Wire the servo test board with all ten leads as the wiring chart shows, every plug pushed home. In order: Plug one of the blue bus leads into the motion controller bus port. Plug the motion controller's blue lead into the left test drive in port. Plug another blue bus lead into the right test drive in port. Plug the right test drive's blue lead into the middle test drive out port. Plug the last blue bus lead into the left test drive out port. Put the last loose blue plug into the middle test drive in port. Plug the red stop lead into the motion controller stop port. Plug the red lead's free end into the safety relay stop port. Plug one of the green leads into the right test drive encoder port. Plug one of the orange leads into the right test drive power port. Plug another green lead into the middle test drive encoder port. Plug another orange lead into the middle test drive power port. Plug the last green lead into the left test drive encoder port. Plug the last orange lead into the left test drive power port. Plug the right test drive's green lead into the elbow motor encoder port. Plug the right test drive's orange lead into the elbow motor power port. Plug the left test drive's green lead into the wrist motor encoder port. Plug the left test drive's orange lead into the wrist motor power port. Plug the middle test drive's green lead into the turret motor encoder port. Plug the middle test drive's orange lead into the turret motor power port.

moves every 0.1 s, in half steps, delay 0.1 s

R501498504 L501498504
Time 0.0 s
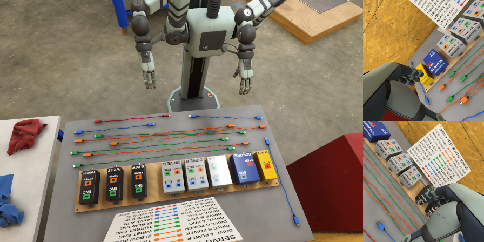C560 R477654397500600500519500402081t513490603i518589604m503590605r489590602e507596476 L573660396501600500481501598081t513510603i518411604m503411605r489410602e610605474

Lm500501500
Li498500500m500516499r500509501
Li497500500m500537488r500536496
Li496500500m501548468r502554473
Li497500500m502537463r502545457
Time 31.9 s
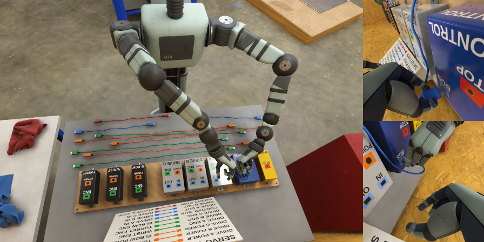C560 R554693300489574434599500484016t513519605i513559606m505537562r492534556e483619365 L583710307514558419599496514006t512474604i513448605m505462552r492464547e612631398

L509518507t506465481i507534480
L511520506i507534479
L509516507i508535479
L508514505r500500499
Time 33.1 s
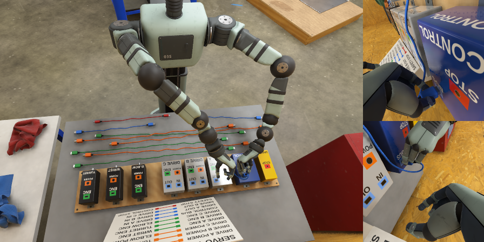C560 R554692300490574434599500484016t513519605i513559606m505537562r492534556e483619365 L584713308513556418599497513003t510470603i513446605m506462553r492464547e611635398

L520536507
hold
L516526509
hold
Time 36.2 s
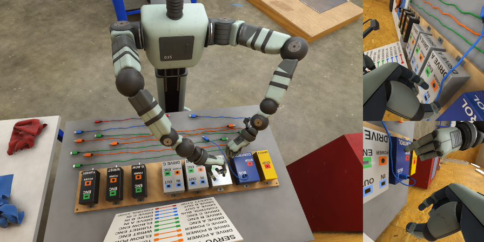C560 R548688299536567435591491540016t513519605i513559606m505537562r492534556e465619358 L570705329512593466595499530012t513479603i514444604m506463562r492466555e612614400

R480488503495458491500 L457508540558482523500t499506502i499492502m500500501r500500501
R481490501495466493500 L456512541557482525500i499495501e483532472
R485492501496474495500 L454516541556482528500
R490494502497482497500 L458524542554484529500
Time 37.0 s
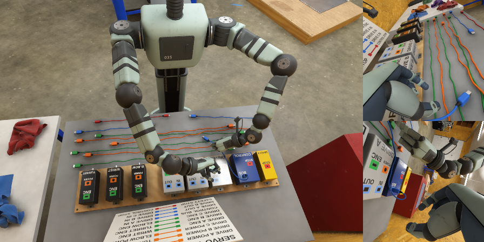C560 R544685300562561450568489572016t513519605i513559606m505537562r492534556e462634357 L552714347475587542585499553015t512480605i513441605m505463562r492466555e605628391

L499522503
hold
L497498503
L497498503500500500500
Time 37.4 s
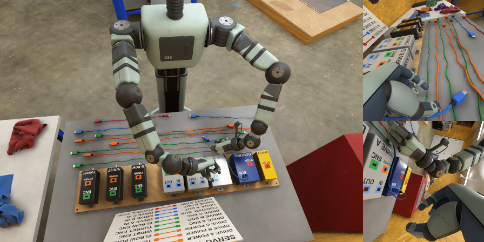C560 R544685299562561450569489572016t513519605i513559606m505537562r492534556e462634357 L552720347469582548583499555015t512480605i513441605m505463562r492466555e604634389

hold
hold
hold
hold
R497496508
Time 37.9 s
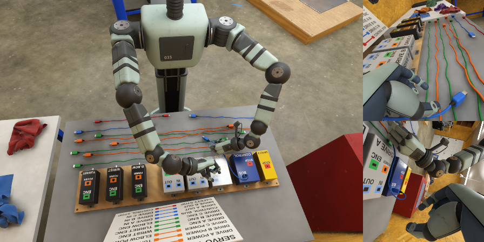C560 R544685299562561450569489572016t513519605i513559606m505537562r492534556e462634357 L551720347469582548583499555015t512480605i513441605m505463562r492466555e603634389

hold
hold
hold
L488494530492480495500
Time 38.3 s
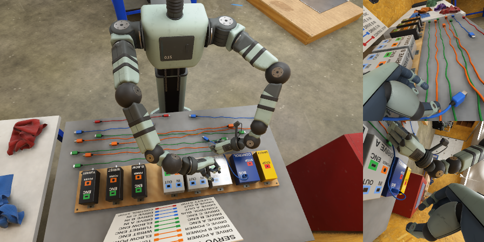C560 R544685300562561450569489572016t513519605i513559606m505537562r492534556e462633357 L551720347469582548583499555015t512480605i513441605m505463562r492466555e603634389

L477494556484462491500
L476512561482462492500
L482536548486470492500
L490550525492484495500
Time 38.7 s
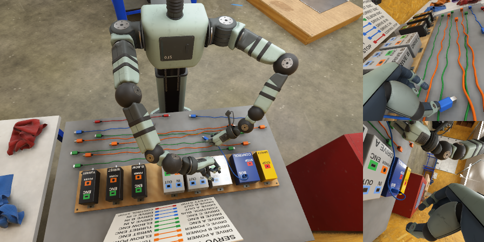C560 R544685300562561450569489572016t513519605i513559606m505537562r492534556e462633357 L548722356465588532569501572015t512480605i513441605m505463562r492466555e613632400

L494546507e496536500
R496500501 L497528499500500500500e495526498
Le497506497
hold
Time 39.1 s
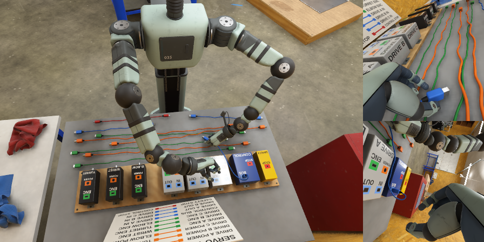C560 R544685300562561450569489572016t513519605i513559606m505537562r492534556e462634357 L547730358465589529566502575015t512480605i513441605m505463562r492466555e614638401

hold
Lt500497500i500502500
Lt500493500i500505500
hold
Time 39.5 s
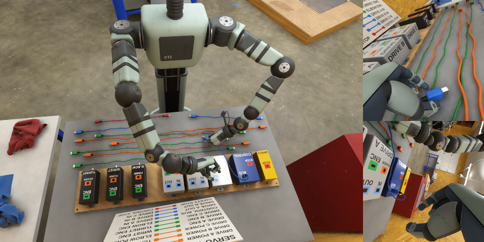C560 R544685300562561450569489572016t513519605i513559606m505537562r492534556e462633357 L547730358465589529566502575014t513479605i513442605m505463562r492466555e614638401

Lt500494500i500505500
Lt500495500i500505500
Lt500495500i500505500
Lt500494500i501505500
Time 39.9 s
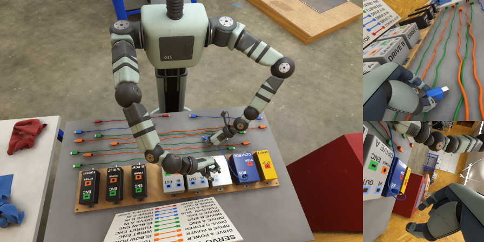C560 R544685300562561450569489572016t513519605i513559606m505537562r492534556e462633357 L547730358464589529566502575004t513472605i513447606m505463562r492466555e614638401

Lt501496498i501504498
Lt501492497i502508497m500500498r500500498
Lt501488495i502512495m500500497
Lr500500497
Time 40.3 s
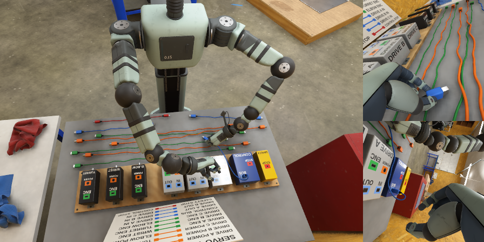C560 R544685300562561450569489572016t513519605i513559606m505537562r492534556e462633357 L547730358465589529566502575003t513471605i514449605m505463561r492466554e614638401

Lm500500497
Lm500500497r500500498
Lr500500498
hold
Li501511497m500500497r500500498
hold
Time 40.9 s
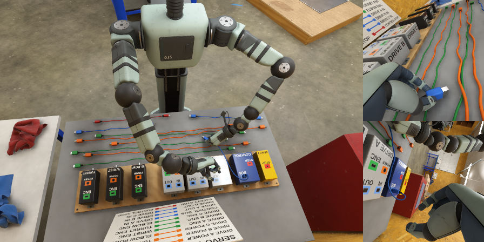C560 R544685300562561450569489572016t513519605i513559606m505537562r492534556e462633357 L547730358464589529566502575002t513471604i513449605m506463557r492466551e614638401

Lr500500498
Li502511496m500500498r500499498
hold
hold
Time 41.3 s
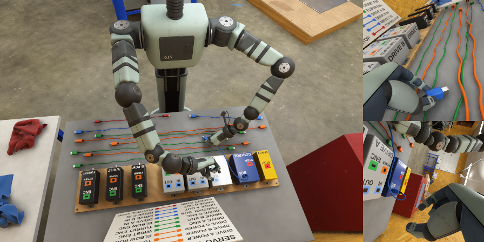C560 R544685300562561450569489572016t513519605i513559606m505537562r492534556e462633357 L547730358464589529566502575002t513470604i513449605m506463554r492466548e614638401

R496496500496498500500 L503472497497498497500
R492496495489496500500 L508444486495492491500t501490497m500499499r500499499
R488494490483492500500 L511426466488482481500
R484492487478490500500 L512418448483476468500
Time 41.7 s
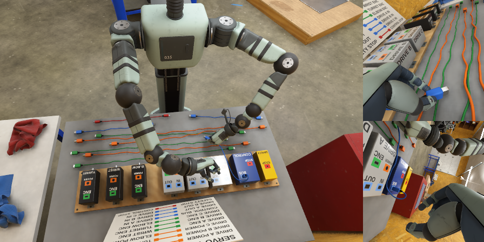C560 R543685299563558449567493574016t513519605i513559606m505537562r492534556e462634357 L549723355467591524563502578002t513471604i513449605m506462553r492465547e615634403

R483492483475490501500 L513414433480468458500i501510497
R479492480471490503500 L512418425480464452500i501509497e473434470
R479492480470488501500 L512432420481464450500t502490497
R481492477470486501500 L513442418483464449500
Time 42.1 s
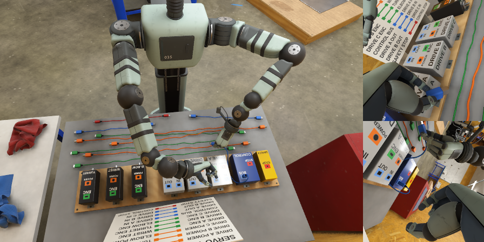C560 R540683294567549443561508579016t513519605i513559606m505537562r492534556e463637358 L553705340494600505542498591003t513471604i513449605m506462552r492464547e614621401

R481492477471488503500 L515456415484464448500
R479492480471488503500 L516468413487464445500
R483492483473490502500 L515486411491464443500
R484494487477492500500 L513498411494464445500e345526420
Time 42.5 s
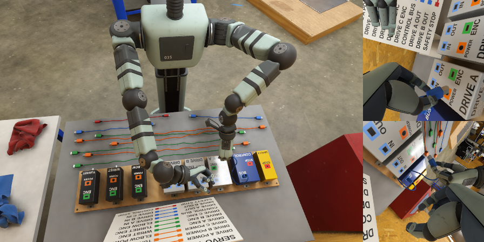C560 R537681288572538441553526581016t513519605i513559606m505537562r492534556e465644359 L558697321531595497517498599003t513471604i513449605m506462552r492464547e593609385

R488492490481492501500 L512512420495466448500e345554435
R490494495487494501500 L511522434496470456500e348566455
R494496502492498501500 L507530450498478467500e372576474
R498496505496500501500 L501538470498486477500
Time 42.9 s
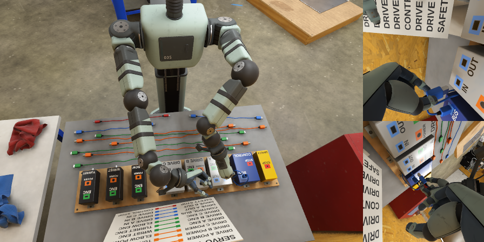C560 R535681285575531441548536580016t513519605i513559606m505537562r492534556e466645360 L561699305561579505492499600003t513471604i513449605m506462552r492464547e562616371

L501534491499494487500
L501516502
R499496509
hold
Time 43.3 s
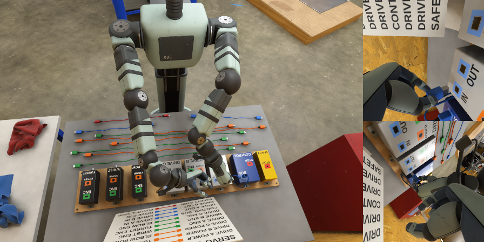C560 R535680284574531441548537579016t513519605i513559606m505537562r492534556e467645360 L562704303567574508487500599003t514471604i513449605m506462552r492464547e550627370

hold
L499500503
hold
R498496511 Lt500490497
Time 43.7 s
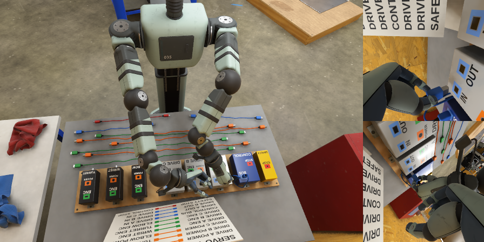C560 R535680284574531441548537579016t513519605i513559606m505537562r492534556e467645360 L561705303567574508488500599003t514471604i513449605m506462552r492464547e550627370

hold
hold
L495508510498502490500
L491516516497504482500
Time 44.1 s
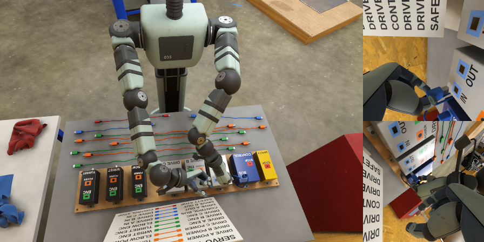C560 R535680285574531440548537579016t513519605i513559606m505537562r492534556e466645360 L561705303567574508488500599003t513471604i513449605m506462552r492464547e550627370

R497498510 L491514514499504485500
hold
L501498504499500498500
hold
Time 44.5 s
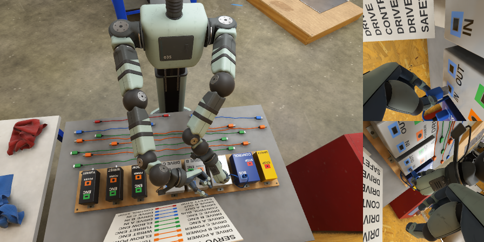C560 R534680285574530441548537579016t513519605i513559606m505537562r492534556e466645360 L560707304573568506490502599003t513471604i513449605m506462552r492464547e546631370

Lt501489496i502511496
L501498504498500501500t501488496i502512496
L501498504t501487496
L501502504
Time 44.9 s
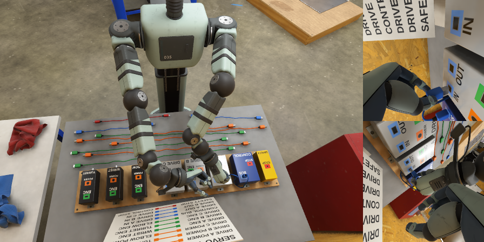C560 R534680285574531441548537579016t513519605i513559606m505537562r492534556e466645360 L560707304573568505490503599003t513471604i513449605m506462552r492464547e546631370

L501506504
L501508504
L501508504
hold
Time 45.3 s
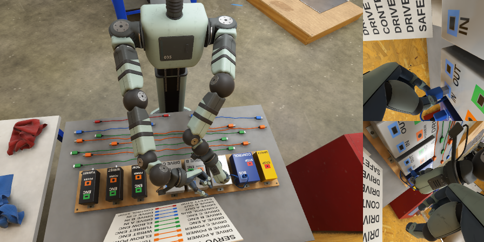C560 R534680285574531441548537579016t513519605i513559606m505537562r492534556e466645360 L561709304573568505490503599002t513470604i513449605m506462552r492464547e546632370

hold
L501502504
hold
L501504504t502484494i503516494m500500501
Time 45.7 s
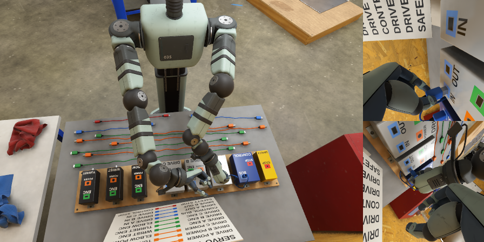C560 R534680285574531441548537579016t513519605i513559606m505537562r492534556e466645360 L560709304573568505490503599002t512470604i513449605m506462552r492464547e546632370

L500508506t504473487i505527487r500500501
L502514510t506465480i508534479
L501518515
L503520514i508535478r500499499
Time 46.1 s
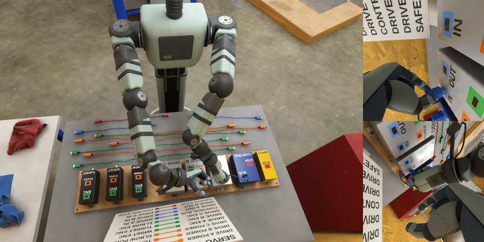C560 R534680285574530441548537579016t513519605i513559606m505537562r492534556e466645360 L560710305574568505490504599001t512469604i513449605m506462553r492464548e545633371

L503518514
L502516512m500500499
hold
hold
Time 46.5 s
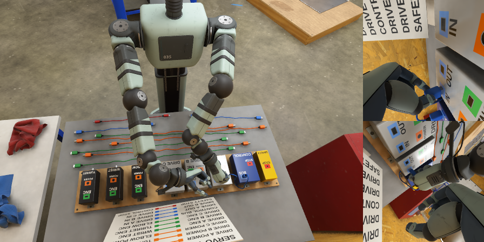C560 R534680285574530440548537579016t513519605i513559606m505537562r492534556e466645360 L560711305574567504490505599000t512468603i513448605m506462553r492463547e545634371

hold
L504516509
L502520512
L504524516
L503530518
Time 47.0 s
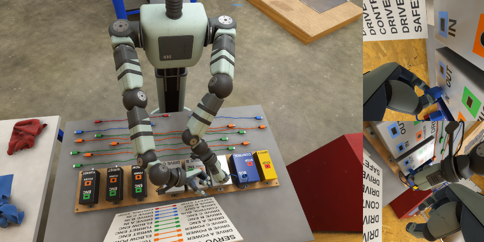C560 R534680285574530441548537579016t513519605i513559606m505537562r492534556e466645360 L560711305574567504490505599000t511467603i513448605m506462552r492463547e545634371

L503532520
L503534520
L505532518
hold
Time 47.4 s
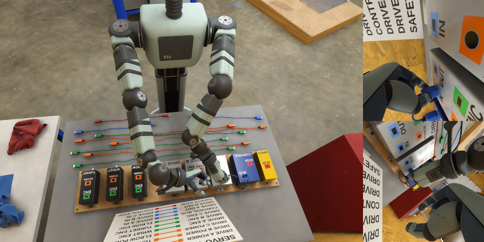C560 R534680285574530441548537579016t513519605i513559606m505537562r492534556e466645360 L560713306574567503490506599000t509463601i512443606m506462552r492463547e545635371

hold
Lt509475484
hold
Lt507480489i506534485
L505514509t503493497i502513497
L505504502t501500500i500499500
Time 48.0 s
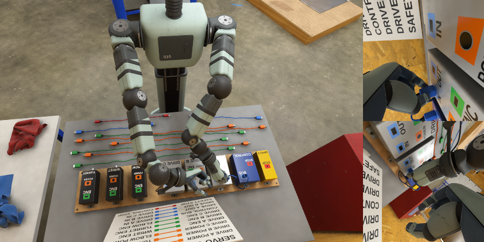C560 R534680285574530441548537579016t513519605i513559606m505537562r492534556e466645360 L560714307574567503490506599000t507461600i512441606m506462552r492463547e545636371

L506494498t501501500
L505486492
L503484492t501500500i500499500
L502486495t499500499i500497500
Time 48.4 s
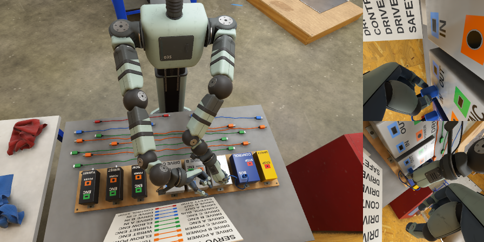C560 R535680285574531441548537579016t513519605i513559606m505537562r492534556e466645360 L560713306573568505490503599001t508465602i512440606m506462552r492463547e545635371

Lt500508500i500495499m500501503r500501502
L502492499t503516501i501494499m500502506r500502505
Lt505518501i501497499m500501507r500502506
Lt504512502i501500500m500501506r500502506
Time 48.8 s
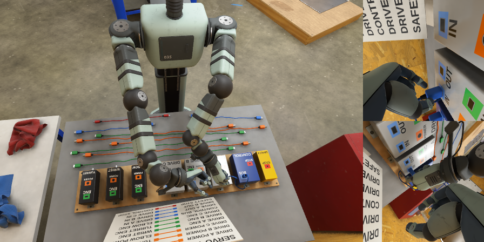C560 R534680285574531441548537579016t513519605i513559606m505537562r492534556e466645360 L560711305573568505490503599011t509473603i512436605m506463555r492464549e545634371

Lt502504501i500502500m500500504r500501504
Li500503500
Lm500499502
Lr500500501
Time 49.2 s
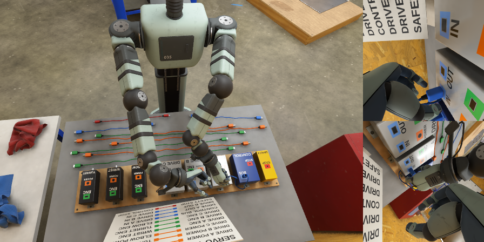C560 R534680285574531441548537579016t513519605i513559606m505537562r492534556e466645360 L560711304573568505490503599021t512484604i513437605m506464561r492466555e545634371

L502498506
L504500505
L504500505
hold
hold
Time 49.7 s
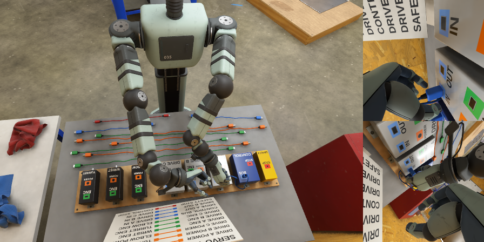C560 R534680285574531441548537579016t513519605i513559606m505537562r492534556e466645360 L561711305573568505490503599021t512484604i513438605m506463562r492466555e545634371

hold
R498476507e491484493 L482480503
R498450507 L463462499
R497426508 L454442498
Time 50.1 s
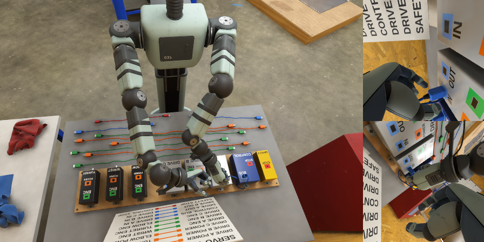C560 R535677285574531440548537579016t513519605i513559606m505537562r492534556e465643359 L559709305573568505490503599021t512484604i513438605m506463562r492466555e545633371

R497418508 L460428501
R499426509 L475428503
R500446511 L493444505
R501470508 L503468503
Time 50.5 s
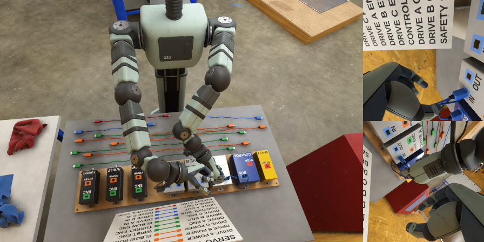C560 R534662285574530440548537579016t513519605i513559606m505537562r492534556e462633357 L551695304573568505490503599021t512484604i513438605m506463562r492466555e541625371

L503488503500498500500
hold
hold
hold
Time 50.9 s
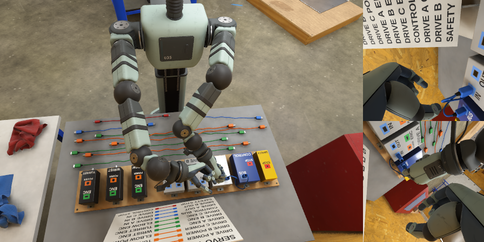C560 R534660285574531441548537579016t513519605i513559606m505537562r492534556e462631357 L552693304573568506489503599021t512484604i513438605m506463562r492466555e541622371

L501498504
hold
R501500508
hold
hold
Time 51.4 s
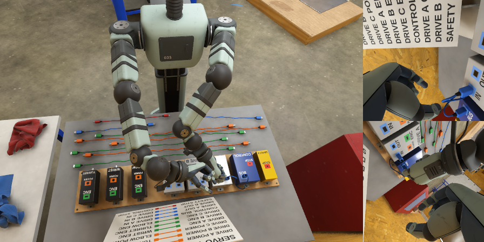C560 R534660285574531441548537579016t513519605i513559606m505537562r492534556e462631357 L552693304573568506489503599021t512484604i513438605m506463562r492466555e541622371

hold
B500504500
B501516500
B501532499
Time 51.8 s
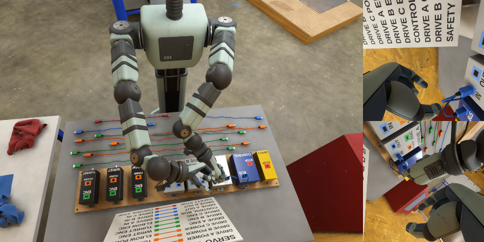C560 R535660285574530441548537579016t513519605i513559606m505537562r492534556e462631357 L552692304573568506489503599021t512484604i513438605m506463562r492466555e541622372

B502544499
B502546500
B502541500
B501529499
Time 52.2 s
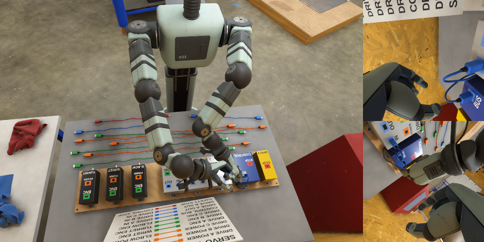C560 R555660287574531441548537579016t513519605i513559606m505537562r492534556e479631359 L572693306573568506489503599021t512484604i513438605m506463562r492466555e558622373

B501512499
hold
hold
hold
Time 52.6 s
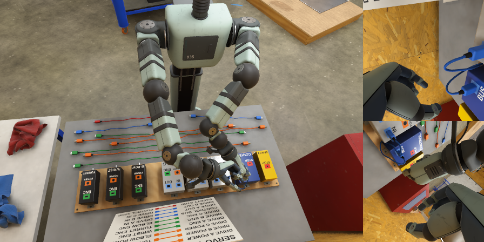C560 R557660287574530440549537579016t513519605i513559606m505537562r492534556e485631359 L575692306573568505490503599021t512484604i513438605m506463562r492466555e564622373

hold
hold
R505498509
hold
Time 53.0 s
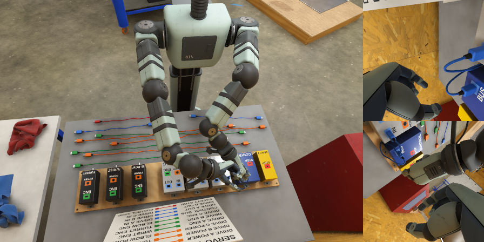C560 R559660287574531440548537579016t513519605i513559606m505537562r492534556e486631359 L576693306573568505490503599021t512484604i513438605m506463562r492466555e565622373

hold
hold
L496492512502516499500
L493484522502536499500
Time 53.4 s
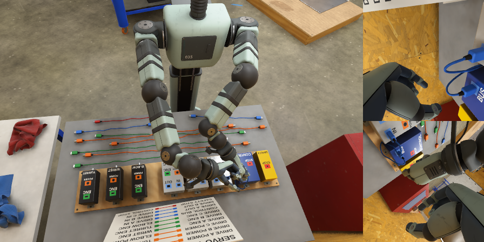C560 R558660287574530440549537579016t513519605i513559606m505537562r492534556e486631359 L575693306573568505491503600021t512484604i513438605m506463562r492466555e565622373

L489478532504552499500
R502498512 L485474538504560499500
R493502520505508502500e479462495 L483474539504560499500
R478508532515518505500e465418498 L483476534504556499500
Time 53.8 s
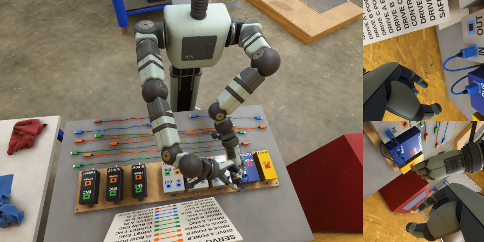C560 R558661287574531440549537579016t513519605i513559606m505537562r492534556e485630359 L572687311571566477530501595021t512484604i513438605m506463562r492466555e577607375

R462514540522526507500e471398509 L482478532506556498500e573452528
R455520549529534508500e486394520 L484476532504556499500
R451522555532538511500e494402528 L486476531504554499500
R445526562537544514500 L485476534503558497500
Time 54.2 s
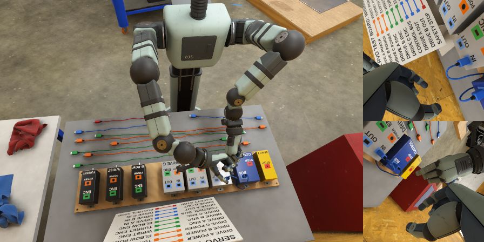C560 R550664295558545432564526572016t513519605i513559606m505537562r492534556e480608361 L568683316558566452566497575021t512484604i513438605m506463562r492466555e592595382

R436532567542550514500 L481474535501566497500
R432532569544552515500 L479472536501572497500
R432532569546554514500 L479472534499574498500
R433532566544554515500 L480472531499574496500e567510536
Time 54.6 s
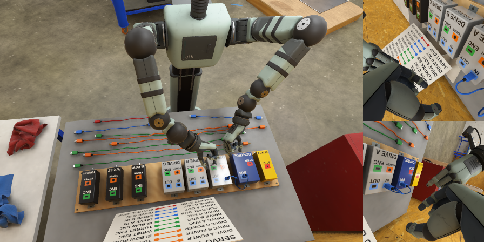C560 R535672309527570434585514550016t513519605i513559606m505537562r492534556e478590370 L563677323531565431593494536021t512484604i513438605m506463562r492466555e608589391

R433534564544552515500 L481474533499574496500
R431536565545552511500 L481478533499574496500
R426536565546554508500 L481480533498572494500
R421538567546554504500 L481480529498570494500
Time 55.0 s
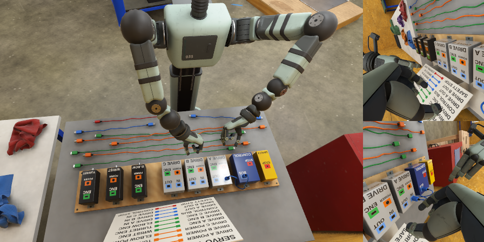C560 R520680323498590456598510517016t513519605i513559606m505537562r492534556e476581376 L558673329494564424598490484021t512484604i513438605m506463562r492466555e619590399

R418542570544554498500 L484482525499568496500
R416544571541556491500 L489490517499558496500
R414548572541556484500 L497496508497546497500
R413550574539554479500 L499498503497528499500
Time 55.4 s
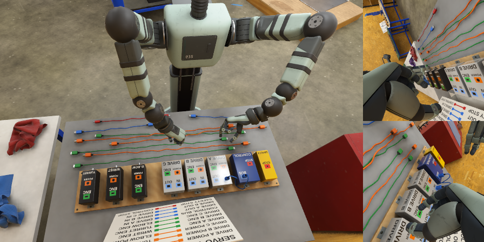C560 R502690339491599490598507479016t513519605i513559606m505537562r492534556e466580377 L554670334462564433580487442021t512484604i513438605m506463562r492466555e619590398

R411550575535554474500
R411550575532554471500
R411550575531554469500
R411552575530554467500
